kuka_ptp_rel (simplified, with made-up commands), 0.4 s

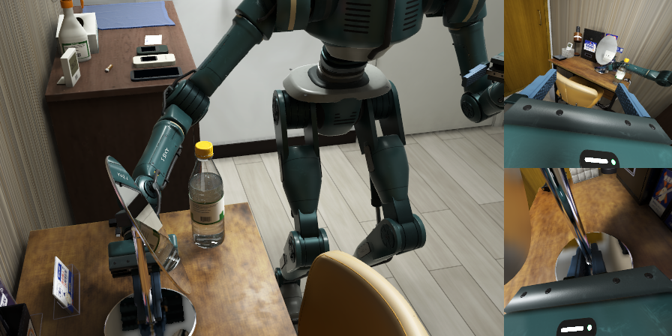R joints 20 46 -3 58 -98 30 -44, 600 -573 38, 89 -1 -46, -1 -100 0, 13. L joints 9 18 3 132 -101 66 -34, 421 100 279, 49 -87 -7, -87 -48 -5, 110. Torso joints 322. Camera 1169 -540 670, -82 19 -55, 22 98 0

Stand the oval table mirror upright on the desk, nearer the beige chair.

R: PTP_REL {A1 0.47, A2 -0.30, A3 0.07, A4 -0.83, A5 0.89, A6 0.53, A7 -1.67}
R: GRIP(34.2)
L: PTP_REL {A1 0.08, A2 -0.01, A3 -0.06, A4 -0.01, A5 -0.07, A6 0.01, A7 0.07}
